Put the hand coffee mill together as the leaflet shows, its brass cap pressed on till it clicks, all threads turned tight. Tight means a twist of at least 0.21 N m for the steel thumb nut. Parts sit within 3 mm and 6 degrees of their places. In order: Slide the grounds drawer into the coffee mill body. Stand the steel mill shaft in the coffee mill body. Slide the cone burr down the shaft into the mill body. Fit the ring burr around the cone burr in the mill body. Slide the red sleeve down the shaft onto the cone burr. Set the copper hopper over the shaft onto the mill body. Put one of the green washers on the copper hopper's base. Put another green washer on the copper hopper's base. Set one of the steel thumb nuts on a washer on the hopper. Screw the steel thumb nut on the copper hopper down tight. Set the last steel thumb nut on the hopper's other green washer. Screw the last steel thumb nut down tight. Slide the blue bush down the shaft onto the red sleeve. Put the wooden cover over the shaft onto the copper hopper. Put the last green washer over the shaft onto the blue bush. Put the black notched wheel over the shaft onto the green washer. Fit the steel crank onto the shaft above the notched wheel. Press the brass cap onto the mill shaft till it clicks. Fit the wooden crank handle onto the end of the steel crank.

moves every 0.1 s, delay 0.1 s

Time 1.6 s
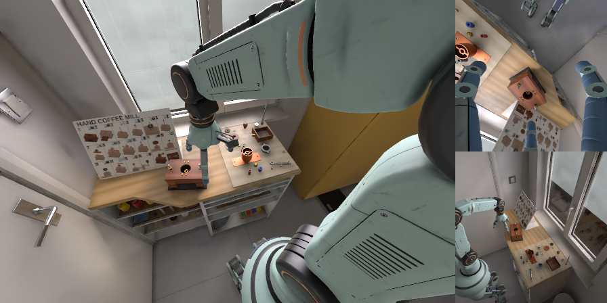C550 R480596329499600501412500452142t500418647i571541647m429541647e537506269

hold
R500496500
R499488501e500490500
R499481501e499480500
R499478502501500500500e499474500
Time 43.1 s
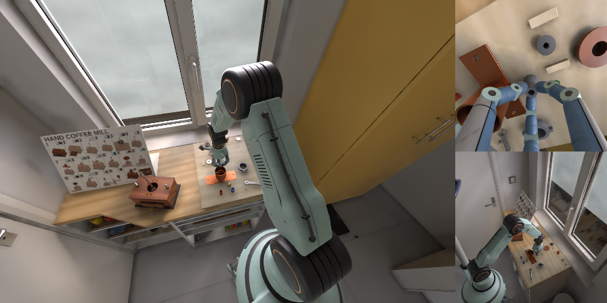C550 R484670378500600500563500578014t500485647i513508648m487507648e508539329

Rt500508496i490494494m510494494
Rt500513493i485492490m516491489
Rt500513493i484491490m516491490
hold
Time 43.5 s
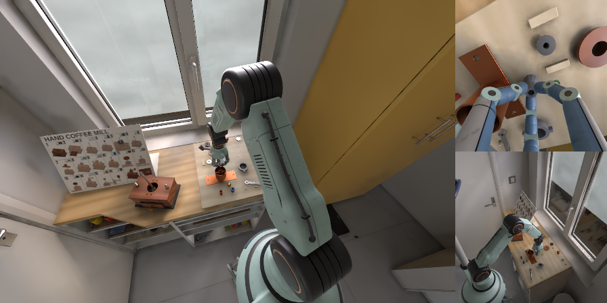C550 R484670378500600500563500578012t500486646i512507646m488507646e508539329

Rt500512494
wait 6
R497488498
R492475496
R482467490500499500500
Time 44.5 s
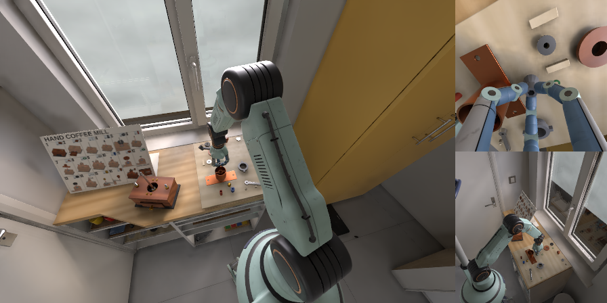C550 R483667377500600500563500578012t500486646i512507646m489507646e508536326

R473464484500498500500
R467465481500497500500
R464467480499497500500
R463470480499498500500
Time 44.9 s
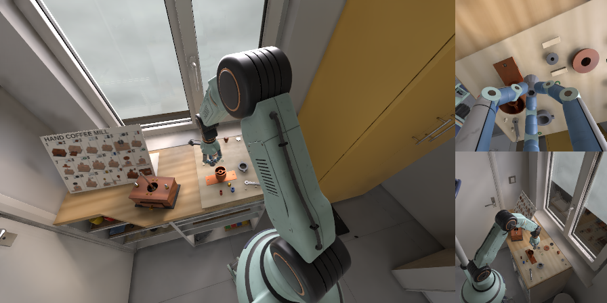C550 R471652370500600500560500580012t500486646i512507646m489507646e505529316

R462470479500497500500
R462471478500497500500
R461473478499497500500
R461475479499497500500
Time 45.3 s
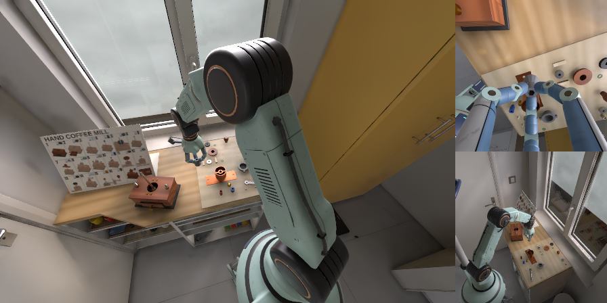C550 R454638361500600501557499582012t500486646i512507646m489507646e501525307

R461475479500497500500
R460474477500497500500
R461475477499497501500
R461476478499497501500
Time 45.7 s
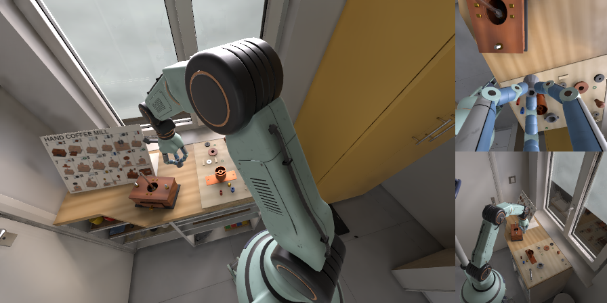C550 R437627351501600500553499585012t500486646i512507646m489507646e496525302

R459476478500497500500
R459477477500497500500i484492491m514490491
R461479478499497500500
R468482482
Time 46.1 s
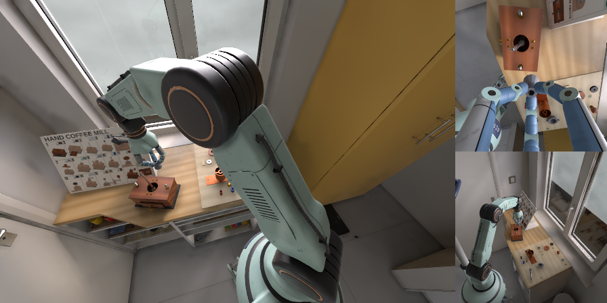C550 R419616341500600500549500587012t500486646i512507646m488507646e489527298

R476487487500498501500
R487493493
hold
hold
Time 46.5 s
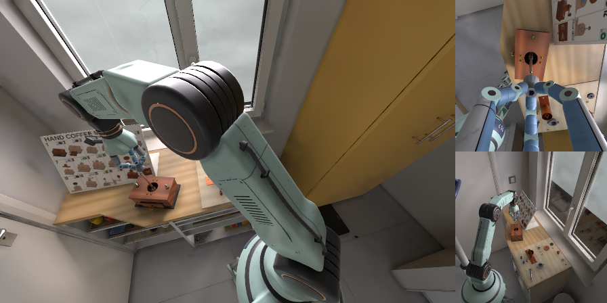C550 R411612336500600500547500588012t500486646i512507646m488507646e486529296

hold
R496508500499502499500
R493517500499504499500
R494518501500503499500
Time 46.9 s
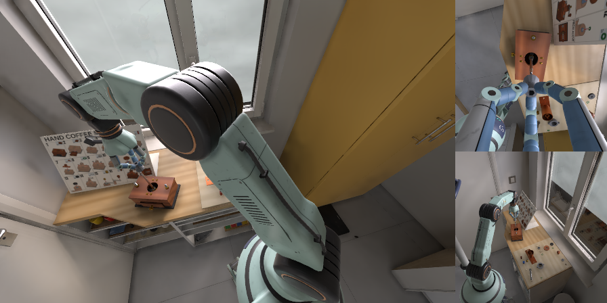C550 R409614336501600499549500587012t500486646i512507646m488507646e483532297

R498515500500502500500
R500516500
R500520500
R500524500
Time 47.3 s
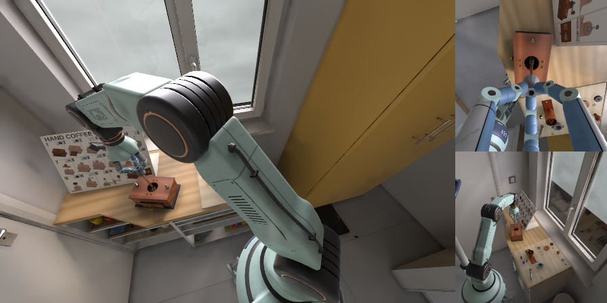C550 R408622336501600499551500586012t500486646i512507646m488507646e481534299

R500527500
R500529500
R500529500
R500528500
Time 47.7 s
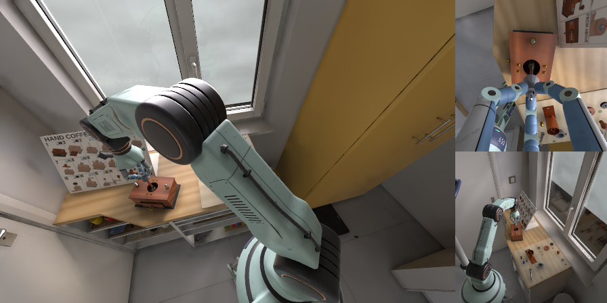C550 R408634336501600499551500586012t500486646i512507646m488507646e478537300

R500528500
R500525500
R500521500
R500515500
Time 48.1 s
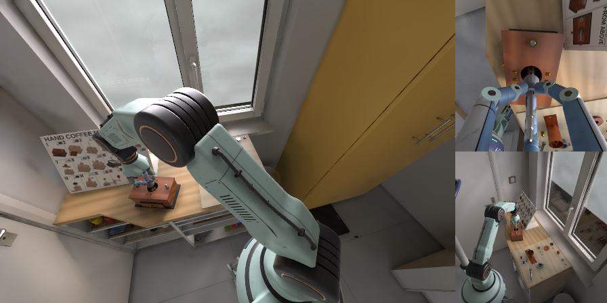C550 R408646336501600499551500586012t500486646i512507646m488507646e475542302

R500510500
R500505500
hold
hold
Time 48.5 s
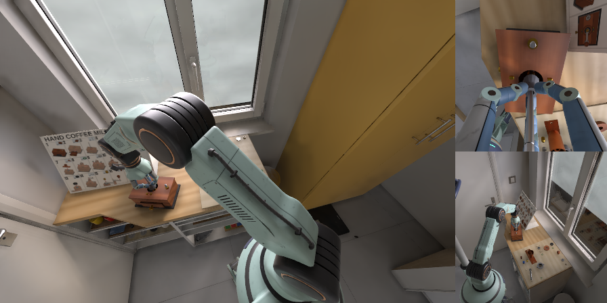C550 R408649336501600499551501586012t500486646i512507646m488507646e475543302

Rt500509496i489493493m512493493
Rt500503499i496498498m504497498
Rt500499500i501501500m499500500
Rt500497500i502502500m497501500
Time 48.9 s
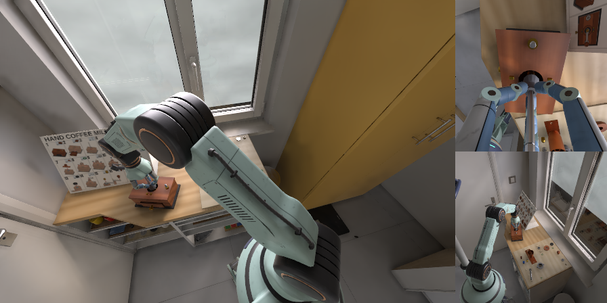C550 R408649336501600499551501586014t500485646i513508646m487507647e475543302

Rt500495500i504502500m496502500
Rt500494500i505503500m494504500
Rt500496500i504502500m496503500
hold
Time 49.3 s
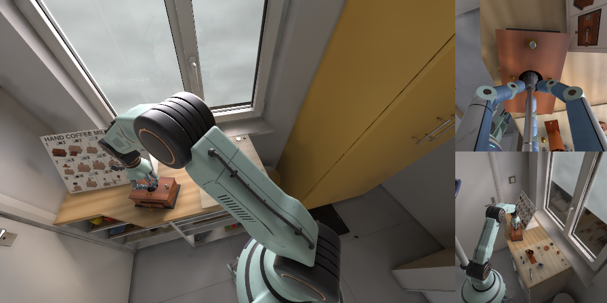C550 R408649336501600499551500586026t500479646i518510646m482510647e475543302

hold
hold
R500489500t500488500i511506500m489506500
R500475500t500477500i520512500m480512500
R500461500
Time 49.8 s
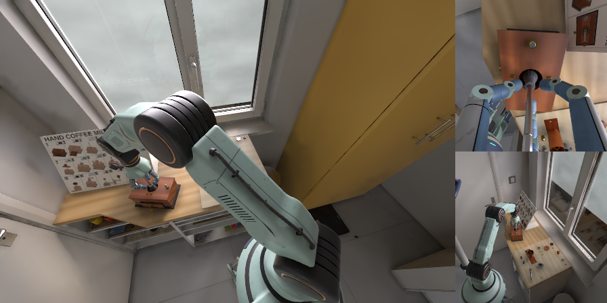C550 R408644336501600499551500586049t500467647i528516647m473516647e476540301

R502454500
R509453503501498500500
R519456506501496499500
R532469509500495499500
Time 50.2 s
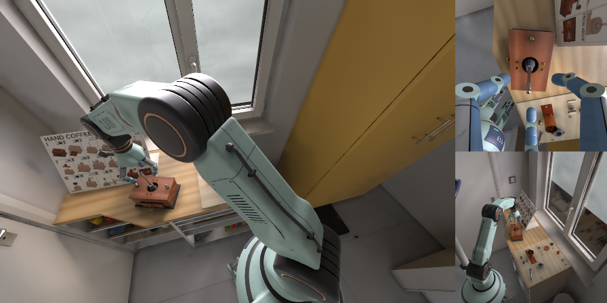C550 R413624337501600500548499588073t500456646i538522646m462522647e484531298

R543483513501493500500
R549495515501492500500
R549504515501492500500
R549511515501491499500
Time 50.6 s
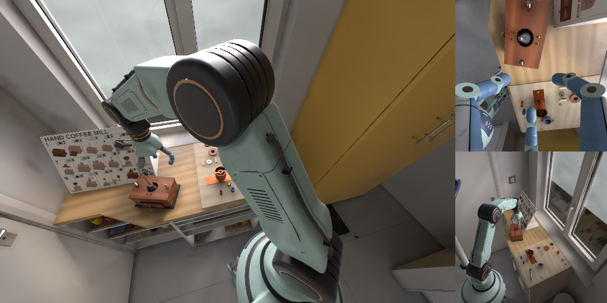C550 R432621343500600502538498592073t500456646i539522646m462523647e498522297

R549514514502491499500
R547517514502492500500
R547519514502492500500
R546521514501492499500
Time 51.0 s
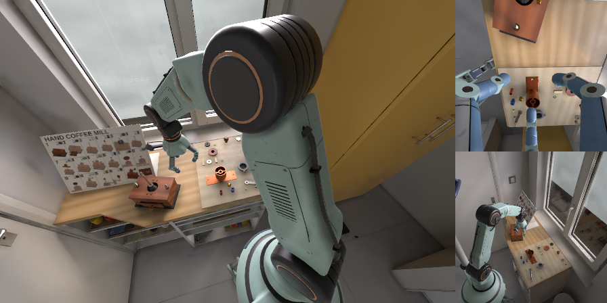C550 R454628350499600505526496597073t500456646i539523646m462523647e507518297

R545521514501492499500
R545523513502493499500
R545524513502493500500
R544524513502492500500
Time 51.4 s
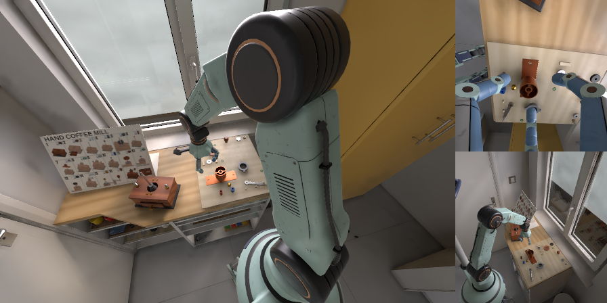C550 R474638356499600507514494599073t500456646i539523646m462523647e513517301

R544525513502492499500
R544526513502493499500
R543527513502493499500
R543527512502493499500
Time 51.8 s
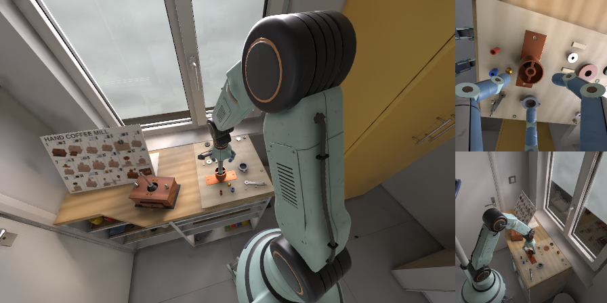C550 R493650362499600509502491600073t500456646i539523646m462523647e518519308

R543527512502493499500
R542527513502493499500
R540527512502493499500
R533523510501494499500
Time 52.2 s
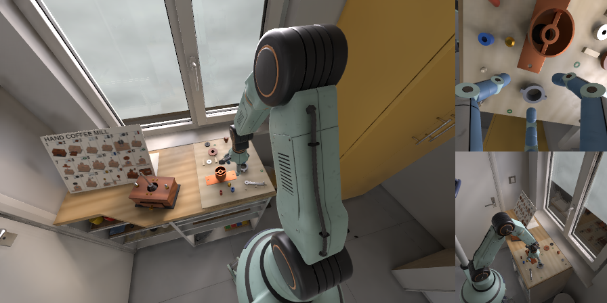C550 R512662367498599511492489599073t500456646i539523646m462523647e523524318

R524516507501496499500
R512508503
R504503500
hold
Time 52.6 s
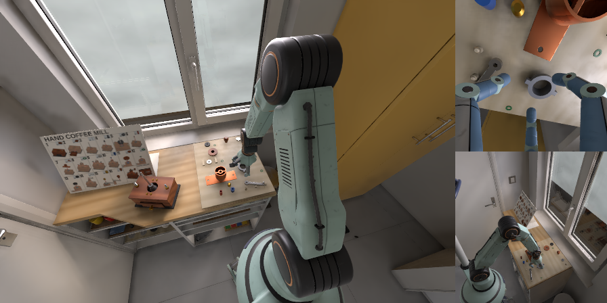C550 R518666369499599512488488599073t500456646i539523646m462523647e526527322

R500500500500500500500
hold
hold
R500510501
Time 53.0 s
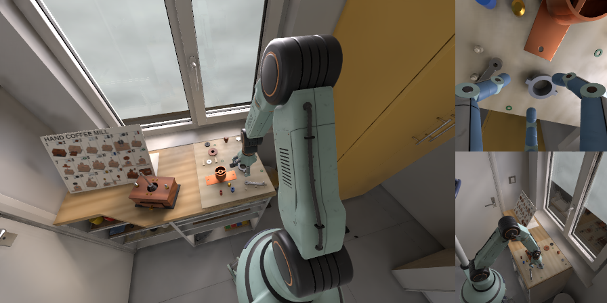C550 R518666369499599512488488599073t500456646i539523646m462523647e526527322

R501520502
R501521501
R500515500
R500508499
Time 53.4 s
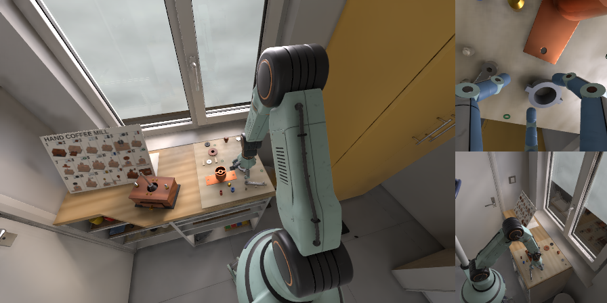C550 R518674369499599512488488599073t500456646i539523646m462523647e525532328

R500502500
hold
hold
Rt500506500i495497500m505497500
Rt500502500i498498500m502498500
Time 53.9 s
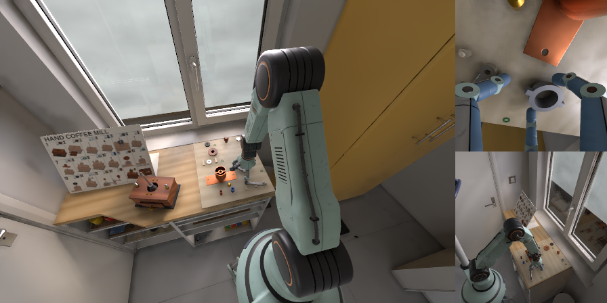C550 R518675370499599512488488599071t500457646i538522646m462522647e525533328

Rt500507499i491494498m509494498
Rt500505500i496498500m504497500
Ri500500501m504498500
Rt500504501i501502501m499501501
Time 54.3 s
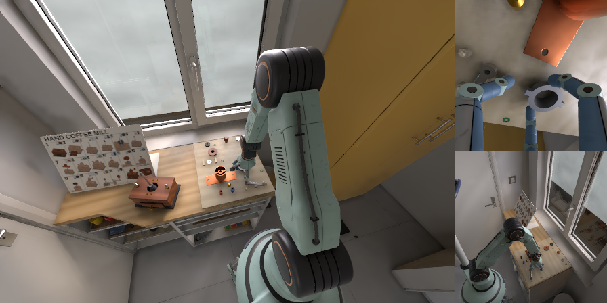C550 R518675370499599512488488599060t500463646i534519646m467518646e525533328

Rt500504499i492496498m508496498
Rt500510497i483491495m516492495
Rt500514495i478488492m522488492
Rt500510496
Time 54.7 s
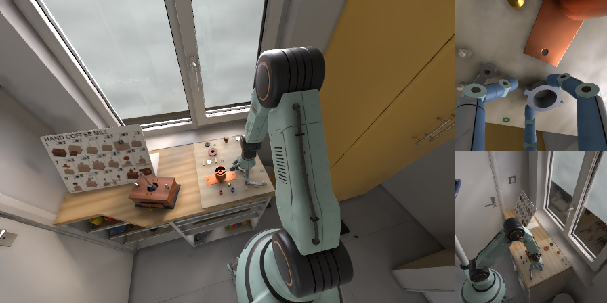C550 R518675370499599512488488599048t500474644i532513646m468513645e525533328

Rt500492503i498503501m502503501
Rt500488505i498504502m501504502
Rt500489504m501505502
Rt500497501i495504501m503505501
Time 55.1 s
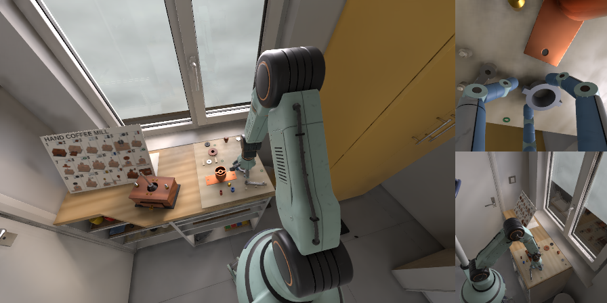C550 R518675370499599512488488599056t500466647i534515647m467514647e525532328

Ri494504500m505505500
Ri493504499m506504499
Ri493502499m506503499
Ri492501499m507502499
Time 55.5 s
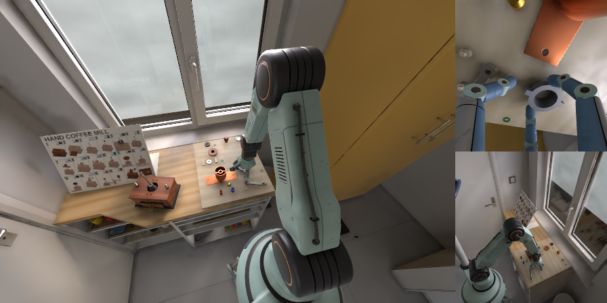C550 R518675370499599512488488599058t500465647i532519648m467519648e525533328

Rm508501499
Ri492499498m509500498
Ri491499498m509499498
Rm510498498
Ri490498498
R500498500i490498497m511498497
R497488499i489498497m512497497
R493476497i489497497
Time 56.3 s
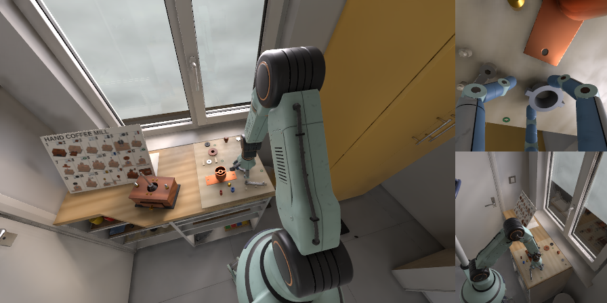C550 R518674369499599512488488599057t500465647i532519647m467519647e525531326

R483467493500501500500i488497497m512497497
R473464490m513497497
R465465488500502500500i487497497
R462468486500502500500m514497497
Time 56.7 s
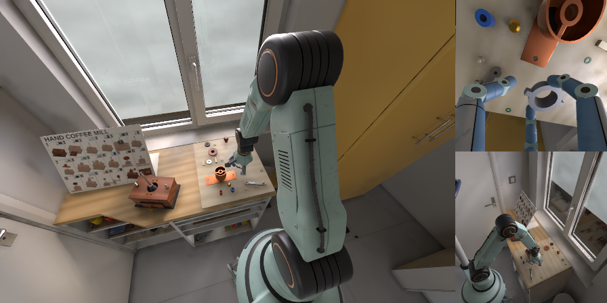C550 R509659366499599512489488599056t500465647i532518647m468518647e522522314

R461472485500502500500i486497497
R458473485500502500500m515496496
R457474485499502500500i485497496
R458476485499502500500m516497496
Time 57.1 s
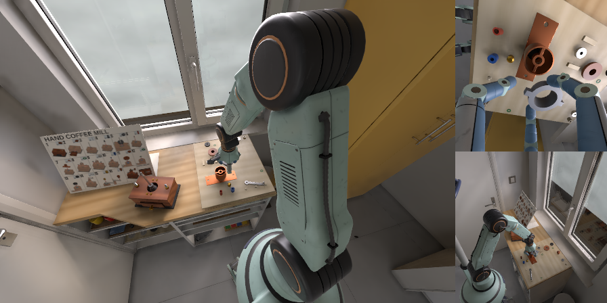C550 R491647360500599513492487599056t500465647i532517647m468517647e517517303

R456477484500502501500i484497496m516497496
R456479483500502501500
R455479483499502500500i483497496m517497496
R456480484499502500500
